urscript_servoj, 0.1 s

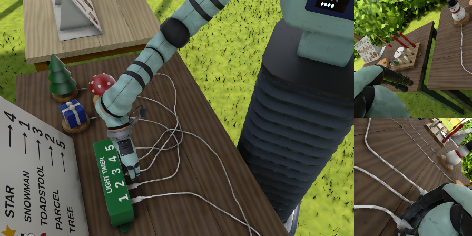R joints 18 38 -8 62 91 -68 -42, 472 -390 46, 0 0 -100, 73 68 0, 8, tips 13 29 105, 21 49 106, 6 50 105. L joints 21 -6 6 136 64 -162 67, 393 209 308, 0 0 -100, -100 0 0, 81, tips 13 10 103, 18 -89 104, 3 -90 105. Torso joints 387. Base. Camera 855 -113 777, -63 -25 -74, -40 92 3
servoj([0.3196, 0.6650, -0.1359, 1.0828, 1.5910, -1.1944, -0.7338]) # right
rq_move(230) # right
set_thumb([0.013, 0.029, 0.105]) # right
set_index([0.021, 0.049, 0.106]) # right
set_middle([0.006, 0.050, 0.105]) # right
servoj([0.3747, -0.1095, 0.0988, 2.3705, 1.1174, -2.8215, 1.1628]) # left
rq_move(0) # left
set_thumb([0.013, 0.010, 0.103]) # left
set_index([0.018, -0.089, 0.104]) # left
set_middle([0.003, -0.090, 0.105]) # left
set_torso([0.387])
set_base([0.000, 0.000, 0.0000])

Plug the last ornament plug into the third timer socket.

servoj([0.3358, 0.6652, -0.1336, 1.0512, 1.5980, -1.2000, -0.7558]) # right
rq_move(255) # right
set_thumb([0.015, 0.043, 0.100]) # right
set_index([0.019, 0.042, 0.103]) # right
set_middle([0.005, 0.044, 0.102]) # right
servoj([0.3749, -0.1099, 0.0978, 2.3700, 1.1165, -2.8216, 1.1633]) # left
set_base([0.000, 0.000, 0.0001])
